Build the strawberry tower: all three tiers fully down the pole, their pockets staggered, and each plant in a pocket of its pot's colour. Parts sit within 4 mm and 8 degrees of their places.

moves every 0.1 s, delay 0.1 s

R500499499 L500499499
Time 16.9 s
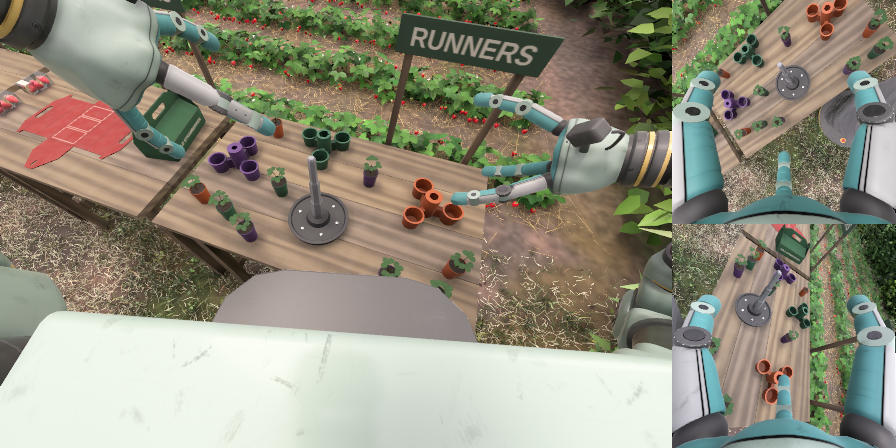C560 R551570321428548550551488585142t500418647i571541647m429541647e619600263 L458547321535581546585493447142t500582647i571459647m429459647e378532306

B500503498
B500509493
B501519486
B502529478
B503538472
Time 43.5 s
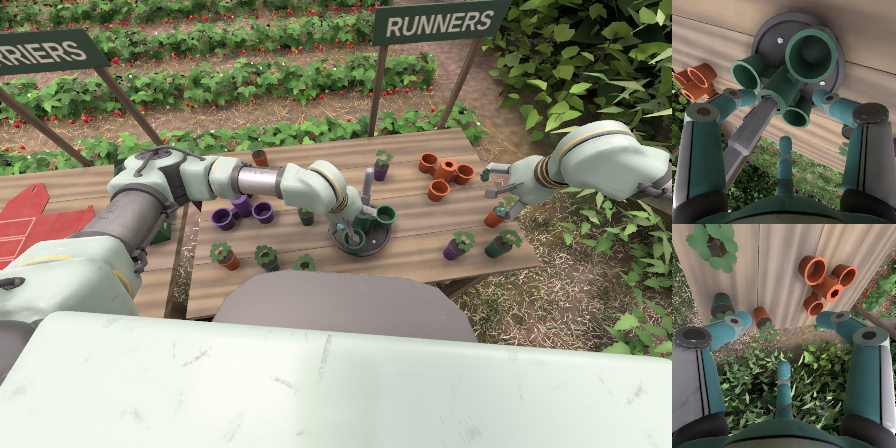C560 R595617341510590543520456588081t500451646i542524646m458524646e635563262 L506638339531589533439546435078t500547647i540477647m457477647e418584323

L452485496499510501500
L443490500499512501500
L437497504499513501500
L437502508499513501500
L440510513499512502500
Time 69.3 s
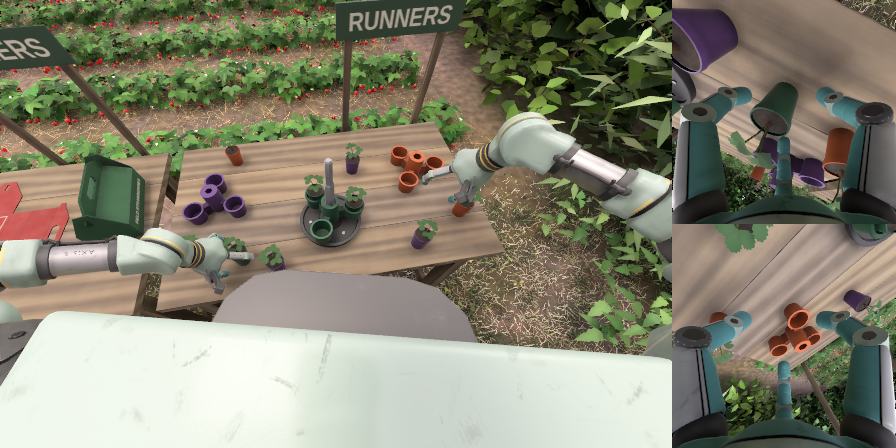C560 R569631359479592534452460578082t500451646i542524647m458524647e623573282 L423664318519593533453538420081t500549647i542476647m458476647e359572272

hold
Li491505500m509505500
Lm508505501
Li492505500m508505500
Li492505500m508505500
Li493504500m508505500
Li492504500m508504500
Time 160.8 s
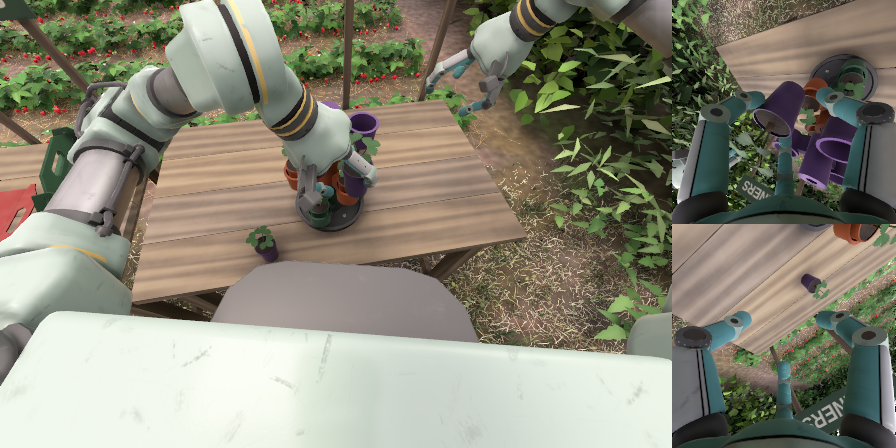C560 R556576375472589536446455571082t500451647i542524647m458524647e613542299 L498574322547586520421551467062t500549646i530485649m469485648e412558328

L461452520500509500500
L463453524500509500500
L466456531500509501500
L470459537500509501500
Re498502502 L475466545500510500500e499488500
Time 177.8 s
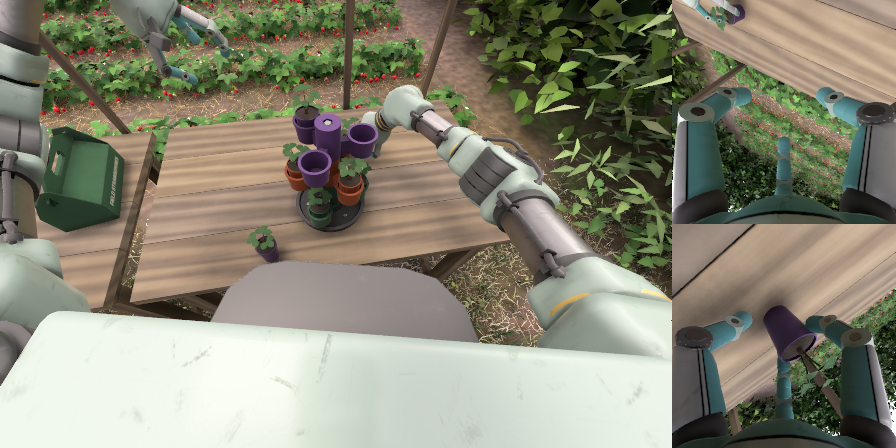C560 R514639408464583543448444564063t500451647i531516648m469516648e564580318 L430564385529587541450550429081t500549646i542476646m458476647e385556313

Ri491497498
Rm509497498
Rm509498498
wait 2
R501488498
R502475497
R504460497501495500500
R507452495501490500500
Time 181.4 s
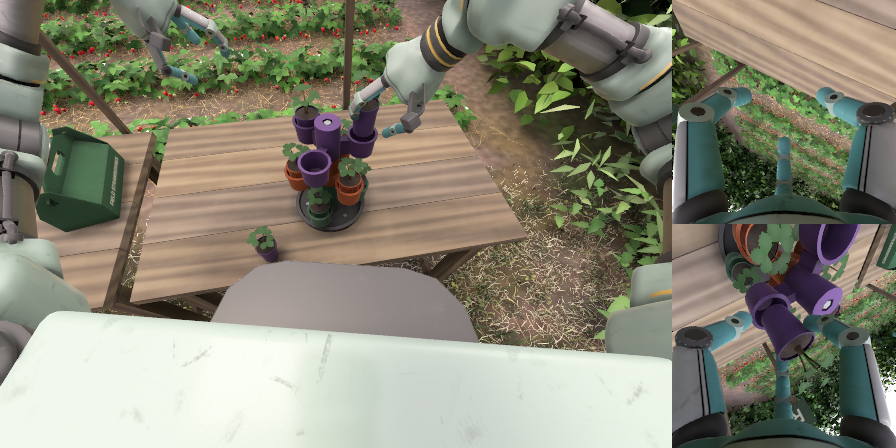C560 R513574356455583533433444549062t500451647i531515648m470515648e602545309 L430564385529587541450550429081t500549646i542476646m458476647e385556313

hold
hold
hold
R501507500
R502515501501499500500
R502522501
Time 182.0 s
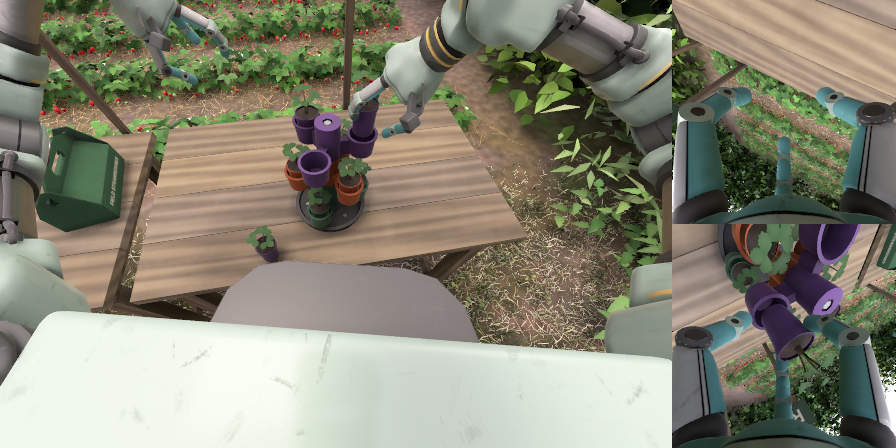C560 R513575356455583533433444549062t500451647i531515648m470515648e601546309 L430564385529587541450550429081t500549646i542476646m458476647e385556313

R502522499
R501519498
R501516498
R501513499
R501510499
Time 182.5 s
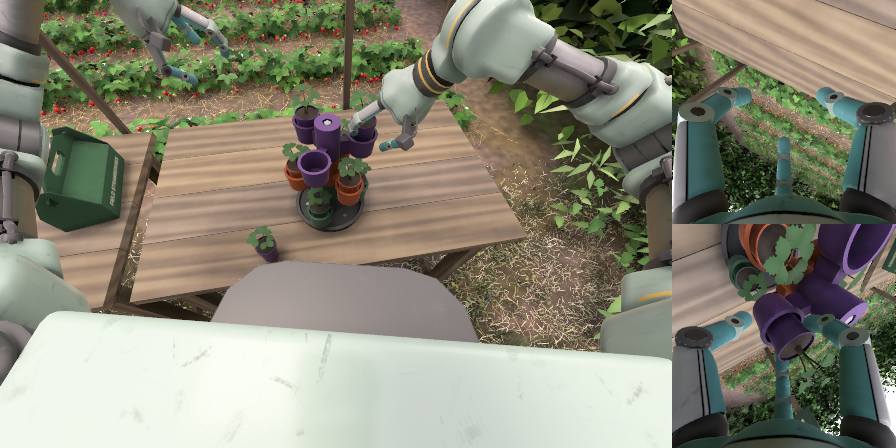C560 R513585356455583533432444548062t500451647i531515648m470515648e602553309 L430564385529587541450550429081t500549646i542476646m458476647e385556313

R501505499
hold
hold
Ri508505500m491505500
R500499499i509505500
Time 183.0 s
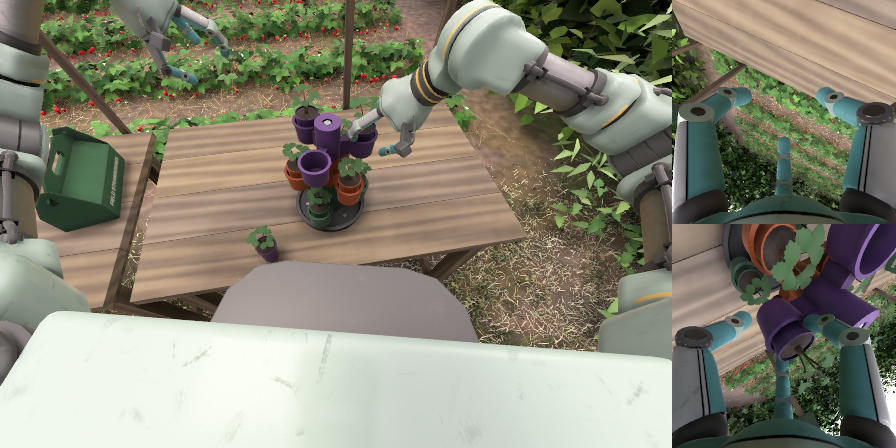C560 R513588357455583533432444548062t500451647i531515648m470515648e602555308 L430564385529587541450550429081t500549646i542476646m458476647e385556313

Ri509505500m491505500
Ri507505499m493505499
Ri502503499m498503499
R501499498i499502499m500502499
Ri498500499
hold
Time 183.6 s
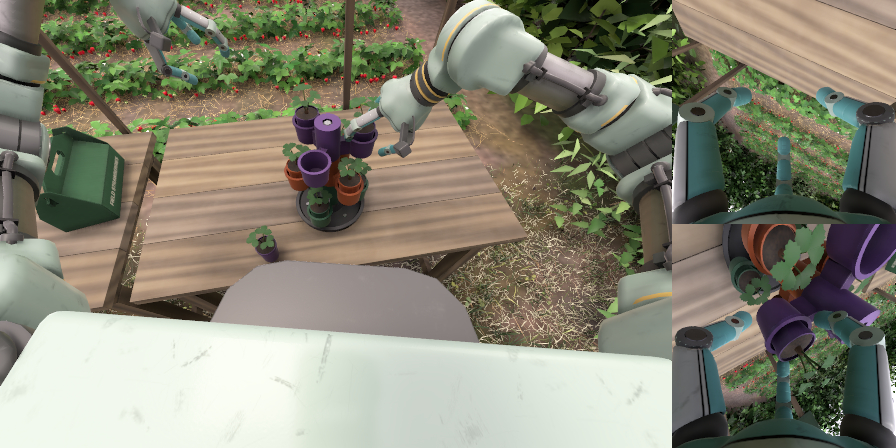C560 R513588357455583533432444548077t500451647i540523647m460522647e602555308 L430564385529587541450550429081t500549646i542476646m458476647e385556313

hold
R506489495i503502500m497502500
R512479491
R519466486i503502500
R522462482
R521463482500497500500
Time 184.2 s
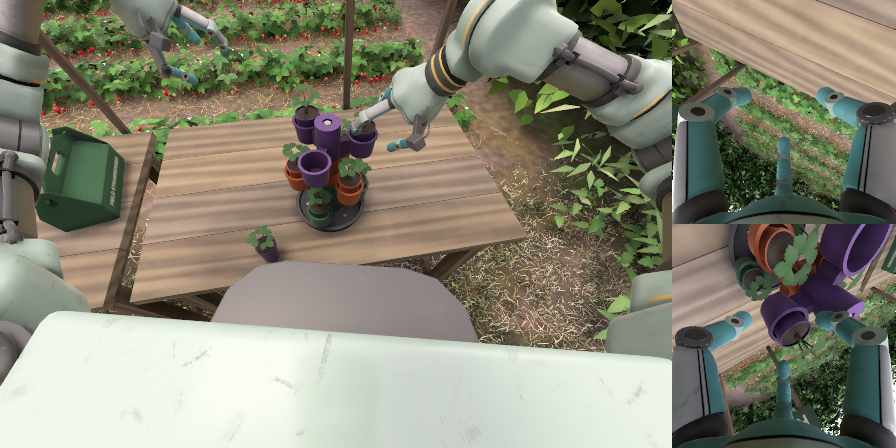C560 R518580353455583533432444548081t500451647i542524647m458524647e606551306 L430564385529587541450550429081t500549646i542476646m458476647e385556313

R515469483499493500500
R503474479499487499500
R492477474499483499500
R479483468500479499500
R471490465499478499500
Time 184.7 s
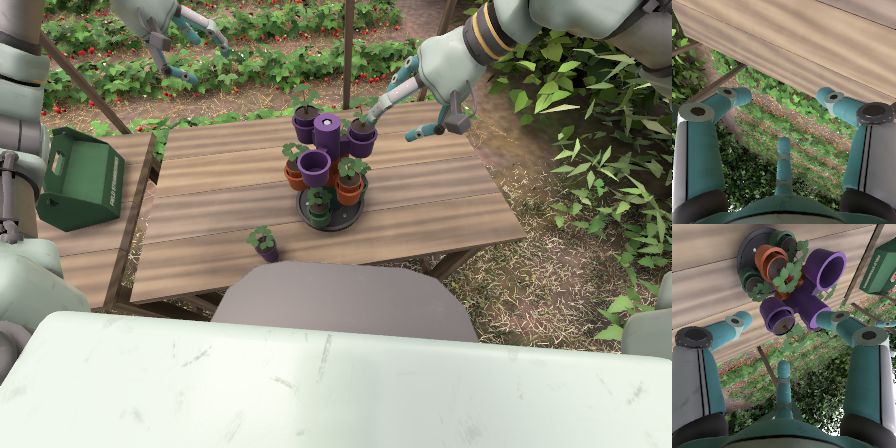C560 R520568344451583525425445537081t500451647i542524647m458524647e610542302 L430564385529587541450550429081t500549646i542476646m458476647e384556313

R463498463499478499500e476503519
R458505463499479498500
R455513464500481498500
R454520466500482498500
R454526469500485498500
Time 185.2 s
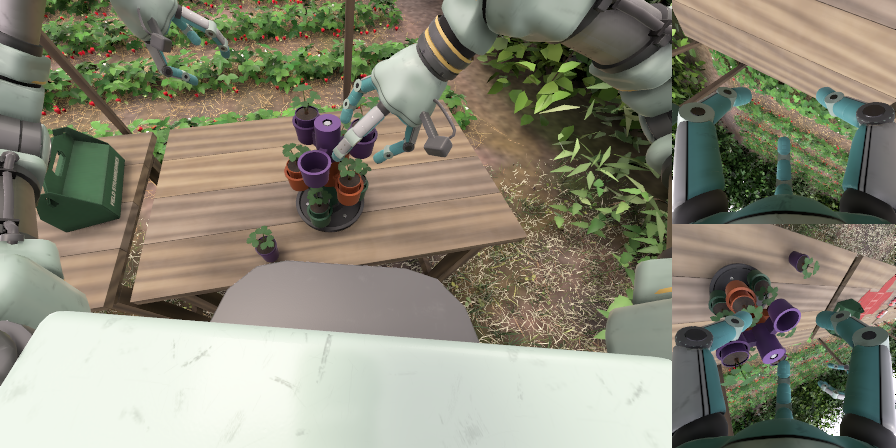C560 R502570328448585507416447511081t500451647i542524647m458524647e600541310 L430565385529587541450550429081t500549646i542476646m458476647e385556313

R455531472500487498500
R458536475500489498500
R461541478500491498500
R465546483500494498500e461538511
R468549487500497498500e464542507
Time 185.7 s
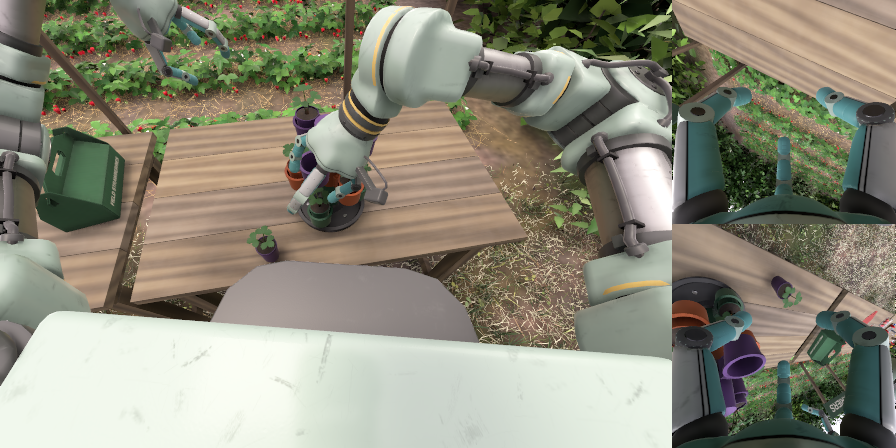C560 R482586316451587497413451494081t500451647i542524647m458524647e581550320 L430565385529587541450550429081t500549646i542476646m458476647e385556313

R472553491500499498500e470543503
R476555494500501497500e473544499
R482557498500504497500
R486556501501506497500
R491549504501507498500
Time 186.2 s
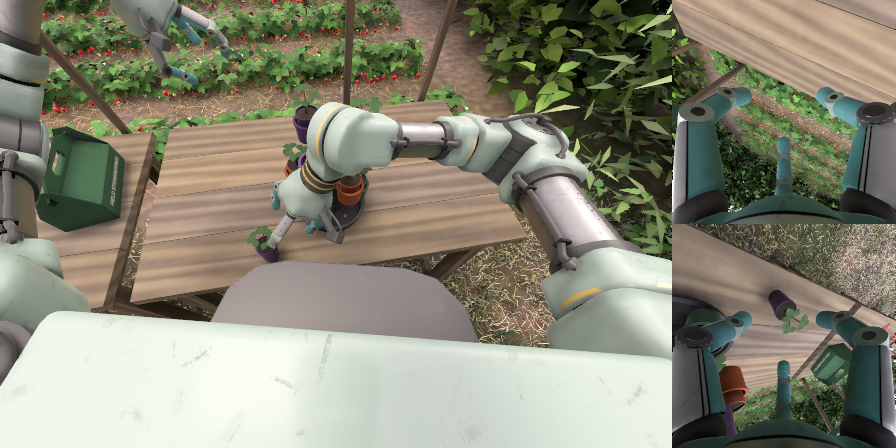C560 R471611314455589497411454496081t500451647i542524647m458524647e567568321 L430565385529587541450550429081t500549646i542476646m458476647e385556313

R494537504501506499500
R497521503500504499500
hold
hold
hold
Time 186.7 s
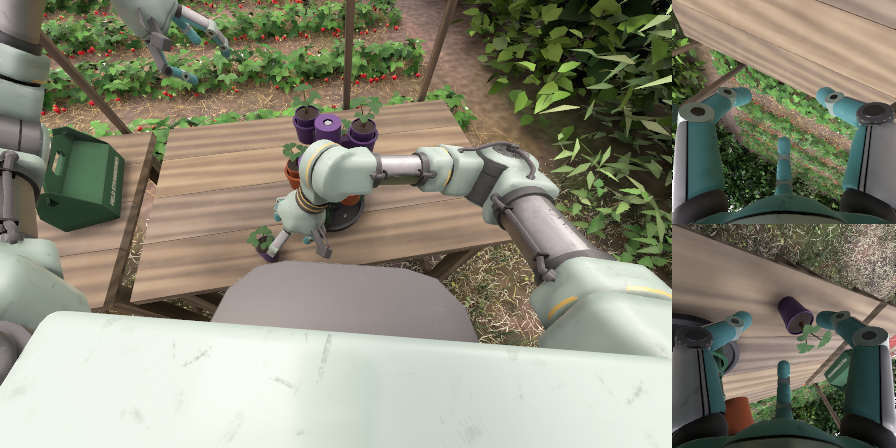C560 R468624315456590500410456501081t500451647i542524647m458524647e564579318 L430565385529587541450550429081t500549646i542476646m458476647e385556313

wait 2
R496507499
R490515498
R484523497
R483524498501500501500e483524491
R484522498e485523491
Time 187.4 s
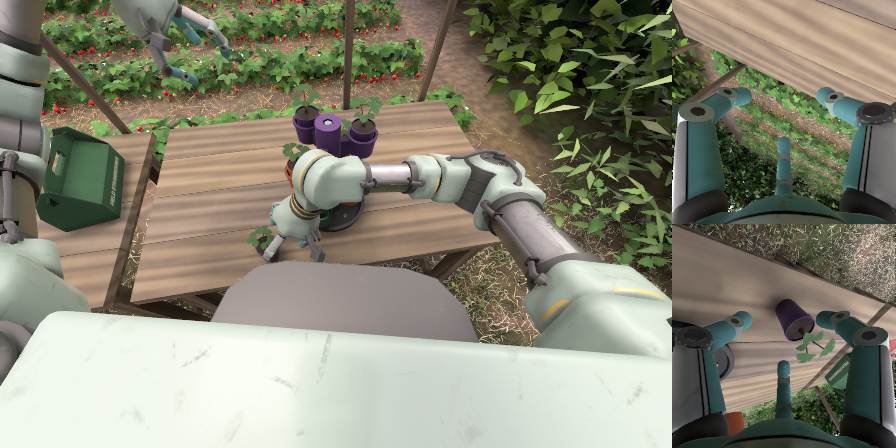C560 R463631315456590500410456501081t500451647i542524647m458524647e559585317 L430565385529587541450550429081t500549646i542476646m458476647e385556313

R487518499e487519492
R489514499
R492511499
R496506499
hold
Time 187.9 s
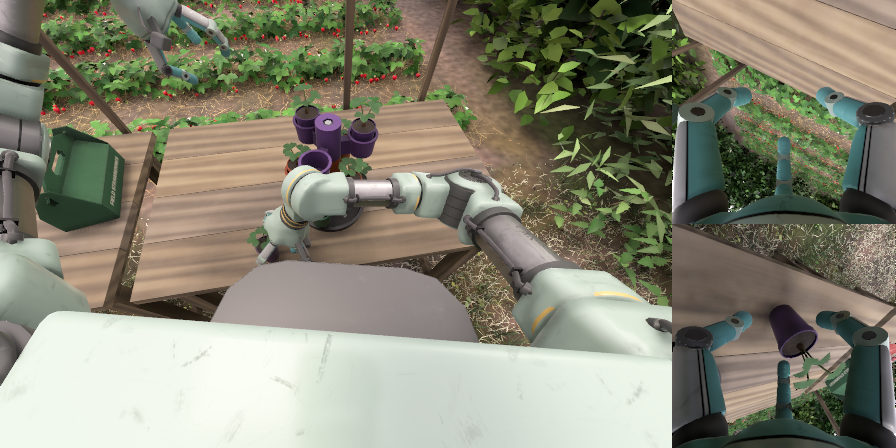C560 R458638315456590501410456501081t500451647i542524647m458524647e555590314 L430564385529587541450550429081t500549646i542476646m458476647e385556313

R500500499
hold
hold
R501498499i491495500m508496500
Ri493496501
Ri493496501m508496500
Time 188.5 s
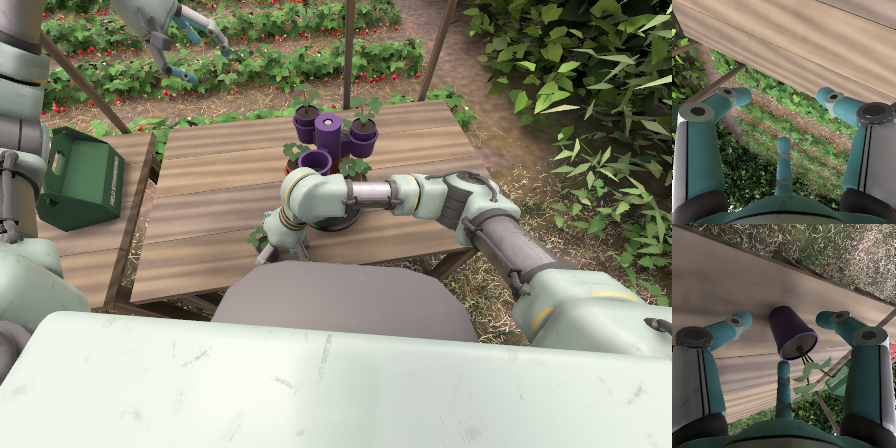C560 R458638315456590501410456501079t500451647i541523647m459523647e554591314 L430564385529587541450550429081t500549646i542476646m458476647e385556313

Ri493496501m508496501
Ri492496500m508496500
Ri492495500m508495500
Ri491495499m509495499
Ri490496499m510495498
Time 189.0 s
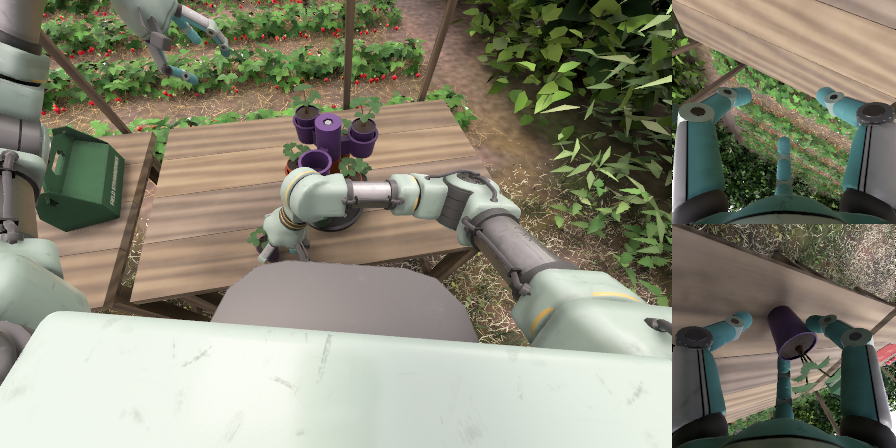C560 R458638315456590501410456501064t500451647i532517648m469517648e554591314 L430564385529587541450550429081t500549646i542476646m458476647e385556313

Ri491497498
hold
Rm510497498
Rm510498498
hold
R501498499
R501488499
R500476499500501500500
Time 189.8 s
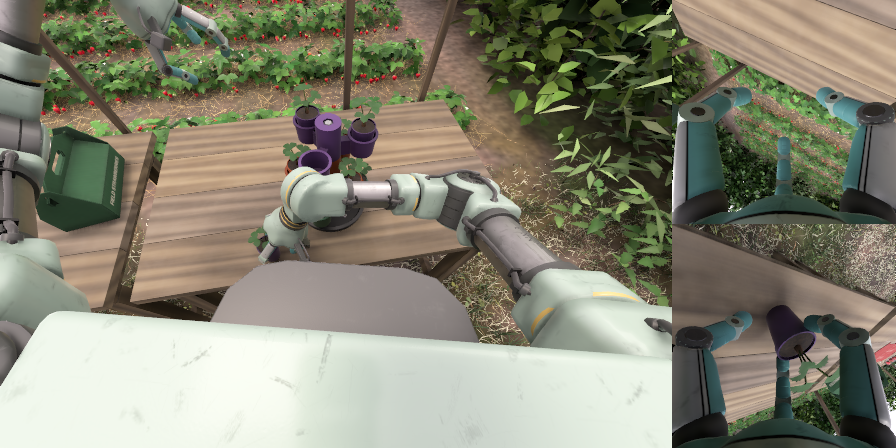C560 R458638315456590501410456501063t500451647i531516648m469516648e554591314 L430564385529587541450550429081t500549646i542476646m458476647e385556313

R496461503500505500500
R493452508500510500500
R489445514500515500500
R488442518500518500500e483452516
R488439521500520500500e481451513
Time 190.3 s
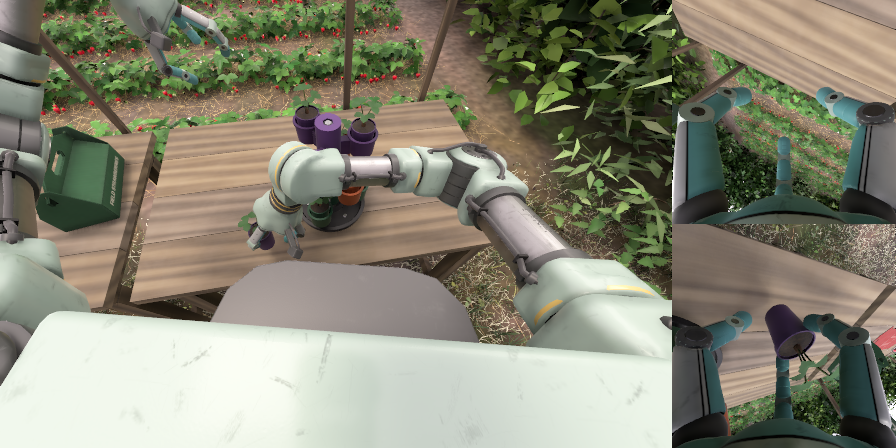C560 R456622318456590505411456510063t500451647i532515648m470515648e551578320 L430564385529587541450550429081t500549646i542476646m458476647e385556313

R491439522500521500500
R496438523501521500500
R501438522501521500500
R509439520500522500500
R517441518500522500500
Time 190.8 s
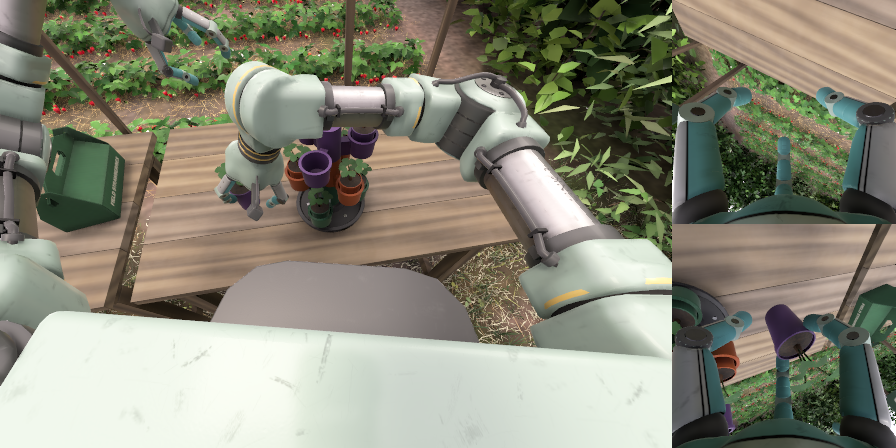C560 R453593330461590521420456541063t500451647i532515648m470515648e545547325 L431565385529587541450550429081t500549646i542476646m458476647e385556313

R527446515500522500500e515448497
R536451511501522500500e524454495
R544461506500522500500
R550471501500523500500
R554485497500523500500
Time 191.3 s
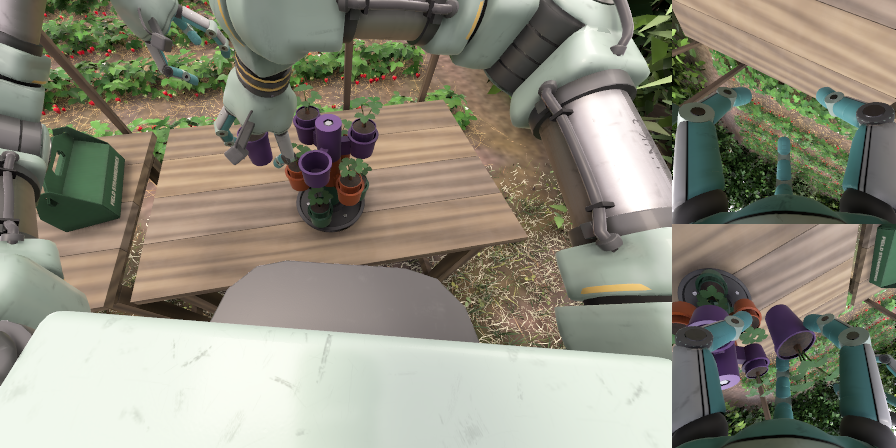C560 R465572336469590532437456563063t500451647i532515648m470515648e553528323 L431565385529587541450550429081t500549646i542476646m458476647e385556313

R553497494500522500500
R542509493500518500500
R528515494500514500500
R514512496500509500500e506505500
hold
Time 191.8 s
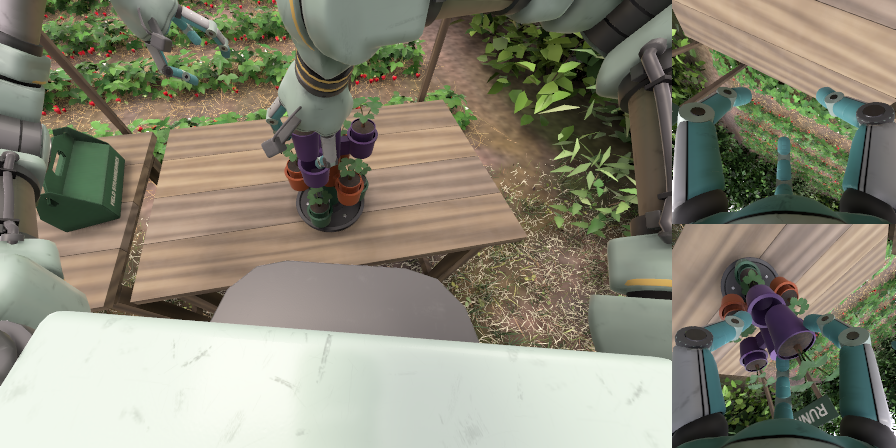C560 R486573335481590540461456581063t500451647i532515648m470515648e567518319 L430565385529587541450550429081t500549646i542476646m458476647e385556313

hold
R501499498
hold
R502500498
R503507499501500500500
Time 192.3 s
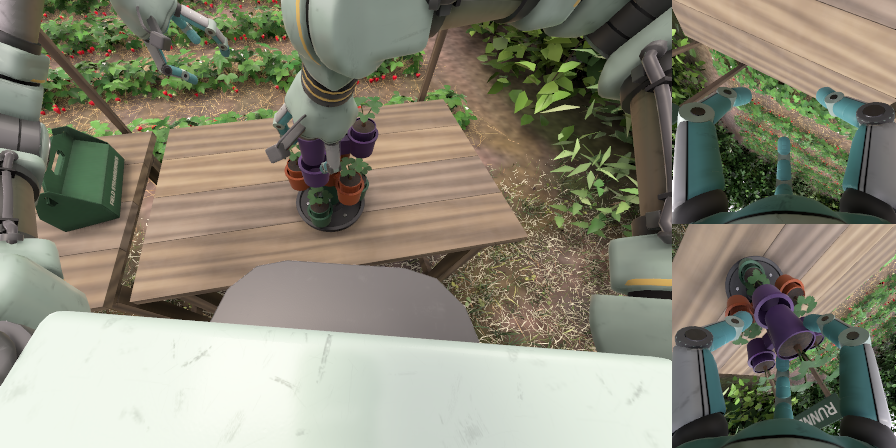C560 R487573334482590540463456582063t500451647i532515648m470515648e567518319 L430564385529587541450550429081t500549646i542476646m458476647e385556313

R503515499
R503522499501500501500
R502523498
R502521498
R501517498
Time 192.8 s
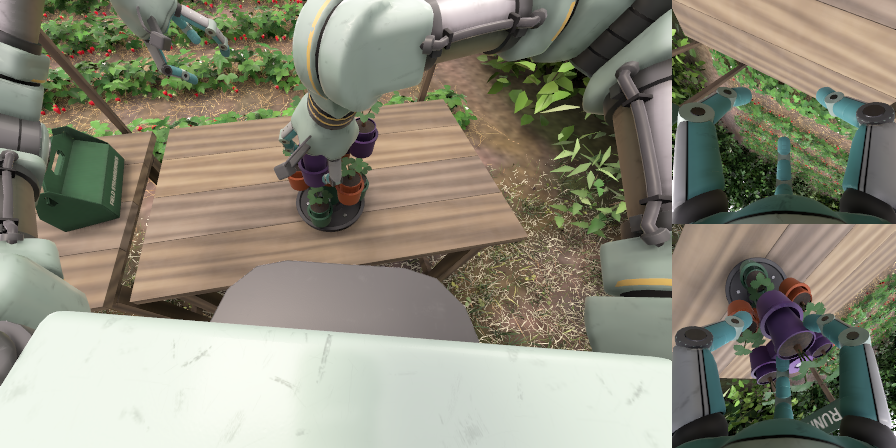C560 R488581334481589541463455581063t500451647i532515648m470515648e568524320 L430564385529587541450550429081t500549646i542476646m458476647e385556313

R501514498
R501511498e499514503
R501506499e501513503
hold
hold
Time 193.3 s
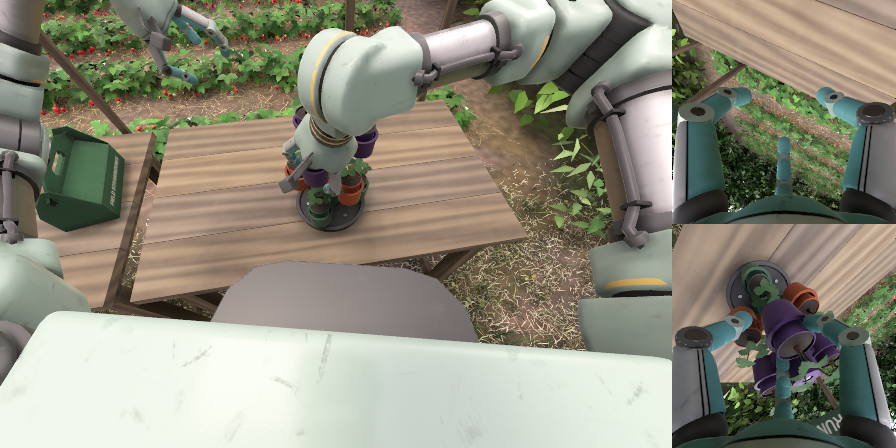C560 R488587335481589541463455581062t500451647i532515648m470515648e568530322 L430565385529587541450550429081t500549646i542476646m458476647e385556313

hold
hold
Ri508505500m492505500
Ri509505500m491505500
Ri509505500m491505500
R501499498i507505499m493505499
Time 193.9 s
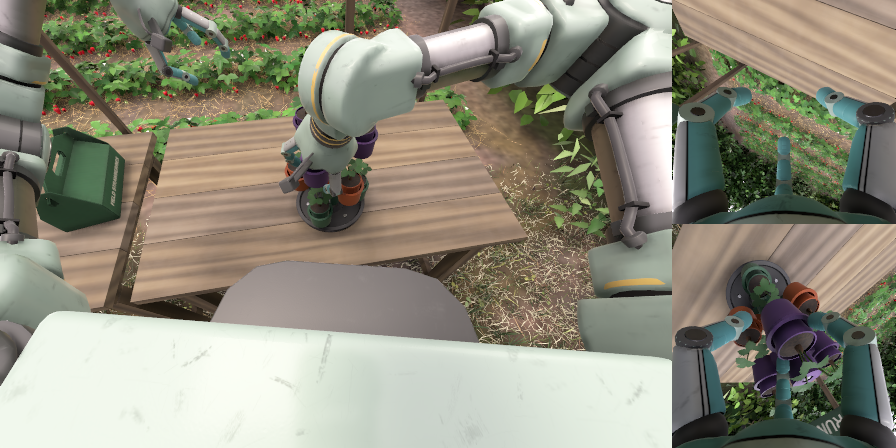C560 R488588335481589541463455581072t500451647i538519648m463519648e568530322 L430565385529587541450550429081t500549646i542476646m458476647e385556313

R501499498i502503499m498503499
Ri499502499
Rm501500499
hold
Ri499500500
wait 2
R504489493i503502500m497502500
R507479486
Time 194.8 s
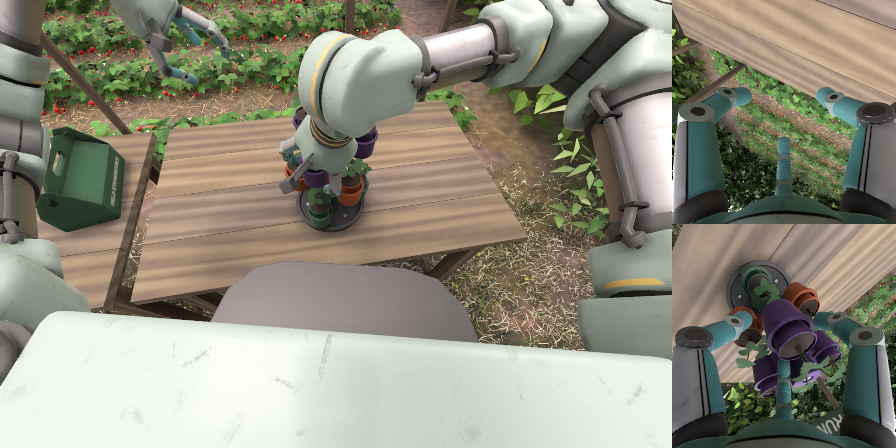C560 R488587334481589541463455581077t500451647i540523647m460522647e568529322 L430565385529587541450550429081t500549646i542476646m458476647e385556313

R510467479
R512463474
R514462476500499500500
R517465481500498500500e517476486
R527466490500497500500e531485484
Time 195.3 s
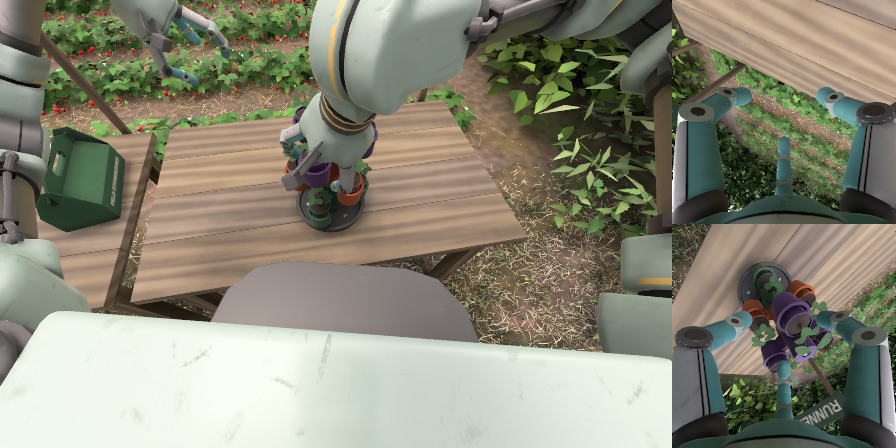C560 R493572325481589541462454580081t500451647i542524647m458524647e573514316 L430565385529587541450550429081t500549646i542476646m458476647e385556313

R537465497500496500500e543491481
R547466505e552496477
R551468511e553502476
R552472515500502500500e550507476
R550474517500503500500
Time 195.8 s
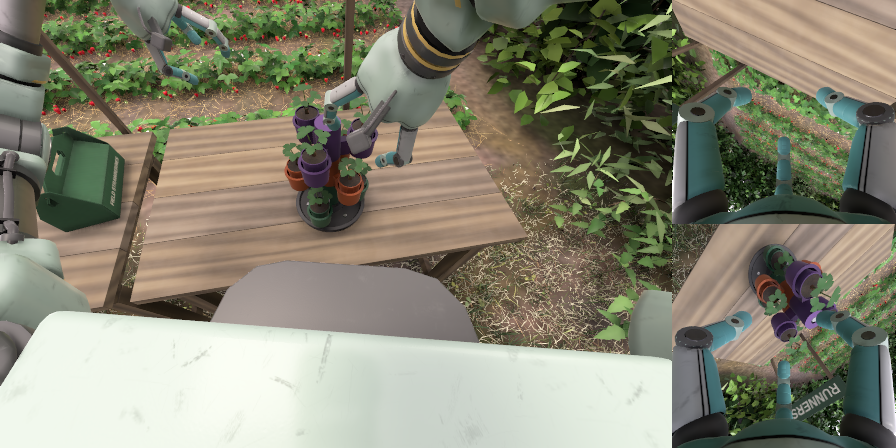C560 R510559327479589541459454579081t500451647i542524647m458524647e590511308 L430565385529587541450550429081t500549646i542476646m458476647e385556313

R542478514500504499500
R533482510500504499500
R519488505
R508494501500502500500
hold
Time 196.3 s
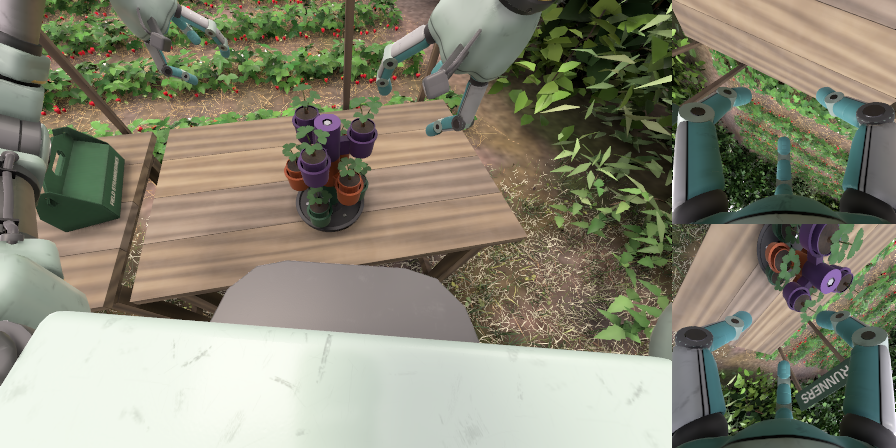C560 R525551332481589542463454581081t500451647i542524647m458524647e604512298 L430565385529587541450550429081t500549646i542476646m458476647e385556313

hold
hold
hold
hold
hold
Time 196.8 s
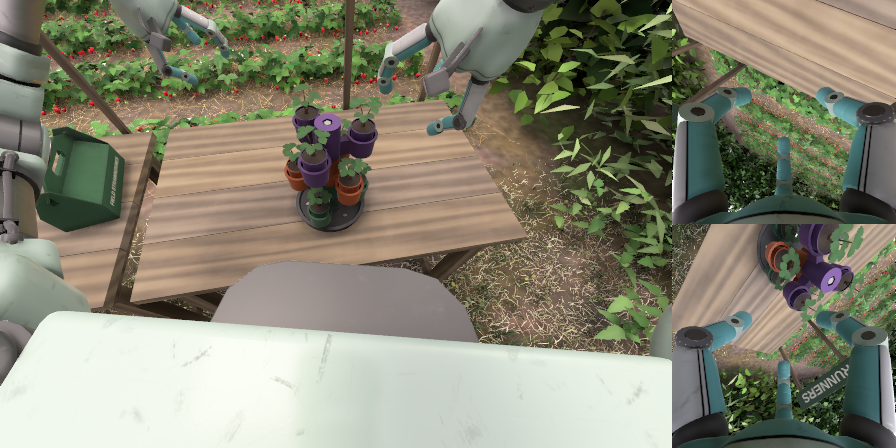C560 R525551332482589542464455581081t500451647i542524647m458524647e605511298 L430565385529587541450550429081t500549646i542476646m458476647e385556313

hold
hold
hold
hold
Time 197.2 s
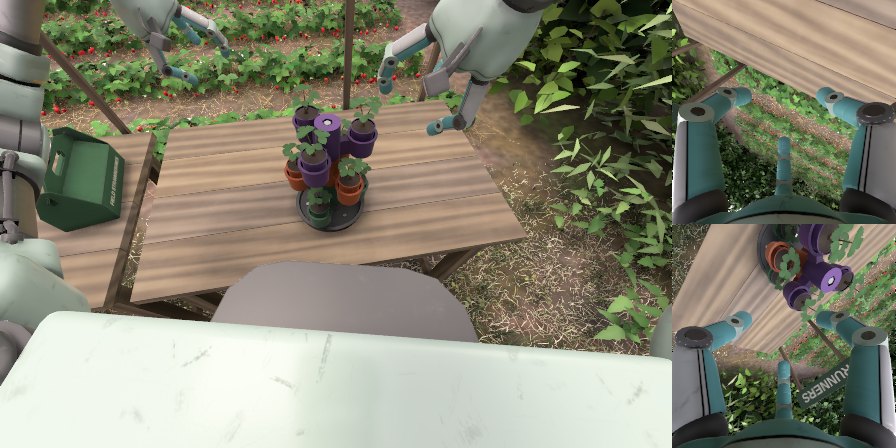C560 R525551332482589542464455581081t500451647i542524647m458524647e604511298 L430565385529587541450550429081t500549646i542476646m458476647e385556313

R501499499
done
